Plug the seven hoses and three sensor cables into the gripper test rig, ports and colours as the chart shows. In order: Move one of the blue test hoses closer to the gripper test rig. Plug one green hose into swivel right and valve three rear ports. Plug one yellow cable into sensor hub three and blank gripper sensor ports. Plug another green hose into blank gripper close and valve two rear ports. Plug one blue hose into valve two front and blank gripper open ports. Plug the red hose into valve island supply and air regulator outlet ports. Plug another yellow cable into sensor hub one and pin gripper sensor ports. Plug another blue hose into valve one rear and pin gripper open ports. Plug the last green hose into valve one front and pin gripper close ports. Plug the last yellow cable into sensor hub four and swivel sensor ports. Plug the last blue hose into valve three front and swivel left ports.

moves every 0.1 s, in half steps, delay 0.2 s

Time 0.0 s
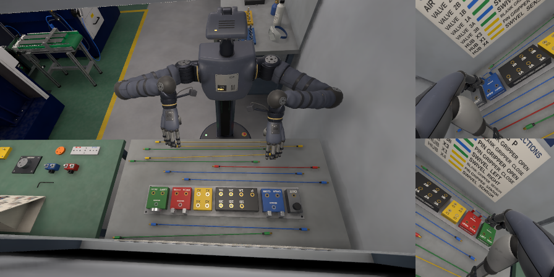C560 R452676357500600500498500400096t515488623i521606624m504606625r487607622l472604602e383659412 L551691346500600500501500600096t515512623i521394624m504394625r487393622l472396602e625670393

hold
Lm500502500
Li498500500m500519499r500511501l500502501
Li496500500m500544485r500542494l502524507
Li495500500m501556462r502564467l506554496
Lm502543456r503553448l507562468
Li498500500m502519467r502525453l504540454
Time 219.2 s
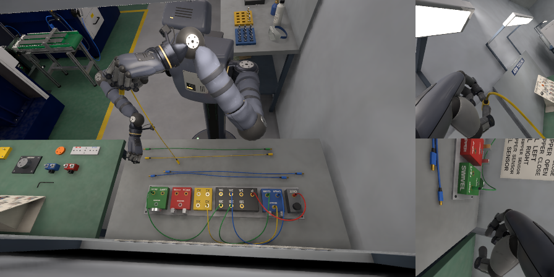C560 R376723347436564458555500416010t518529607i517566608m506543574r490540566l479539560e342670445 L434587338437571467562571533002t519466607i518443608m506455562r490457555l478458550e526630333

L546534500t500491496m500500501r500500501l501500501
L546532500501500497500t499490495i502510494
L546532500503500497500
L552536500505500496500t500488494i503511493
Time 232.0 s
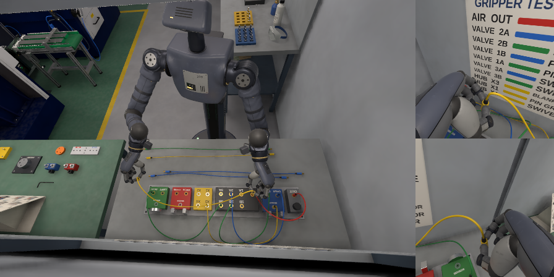C560 R404694308518587453428480434002t517534607i518557609m506545563r490543555l478542550e376703406 L528686290459576450433512573002t518466607i518443608m506455563r490457555l478458550e553718377

R481478441494522475500t502513493i503487492e526480458 L477500486507474508500
R506504448495520477500t502515492i503485491e534494468 L461518496505480509500
R532536456494520481500t503517491i504484490e542510480 L445538505504486507500
R555564476495514491500t503519489i504482488e528516497 L441552513503496503500
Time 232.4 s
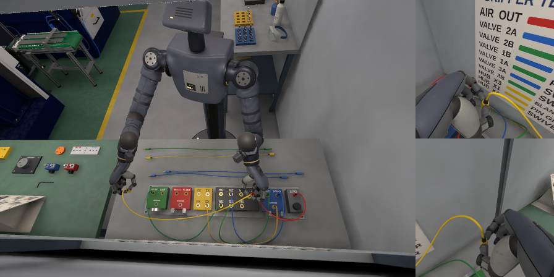C560 R400689294527580446415494448002t517534607i518557608m506545563r489543555l478542551e383699396 L523686287464576446419503559002t518466607i518443608m506455563r490457555l478458550e544716369

R567578493t503520487i504481486e511514507 L443556518502504499500
R570582501498504501500t503519489i504482488e511516509 L444558522500508500500
R566582504498504501500t502514492i503486491m500500499e528524510 L444556522501510502500
R564582505498504501500t502510495i502490494r500501499l501500500e540532513 L446550521500508500500e501516535
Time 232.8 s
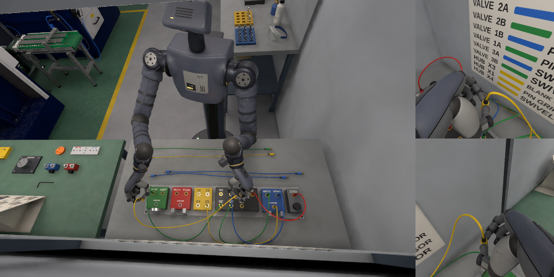C560 R412703289527576442410498456002t517534607i519557609m506545563r489543555l478542551e389701394 L510697290464577447418501558002t518466607i518443608m506455563r490457555l478458550e537720374

R563584507498504501500r500501500e542532514 L450544520500508500500e519508519
R558578511498504501500 L456536520500508500500e515506514
R553572515t501510495m500500501 L461528521501508502500t500491495i502509495e501506516
R547572516498504501500 L461520521501508502500
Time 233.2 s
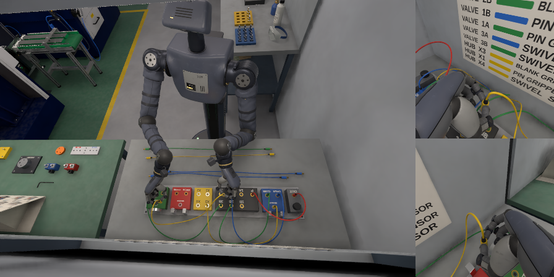C560 R427722290525576440409497459002t518534607i520557609m506545562r490544555l478542550e397707397 L498708294460577450422501562002t518466607i518443608m506455563r490457555l478458550e537724382

R541568516 L464516520500508500500
R526540510 L479510513
R508512504 L493504504500502500500
hold
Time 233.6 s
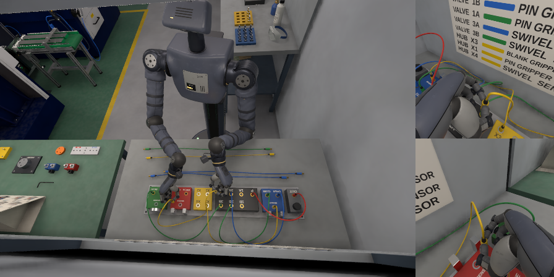C560 R436737294524575439408497461002t517534606i520557609m506545563r490544556l478542550e405713400 L490713299457577452425500567002t517466606i519443608m506455563r490457555l478458550e536725386

hold
hold
L502498499
R500498500
hold
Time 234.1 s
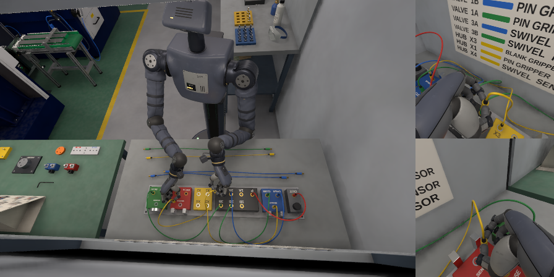C560 R437737294524575439408497461002t517534606i520557609m506545563r490544556l478542550e406714401 L490713299457577452426500567002t517466606i519443608m506455563r490457555l478458550e536726386

R500498500
hold
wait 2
R519516494 Lt502492496
R536534487
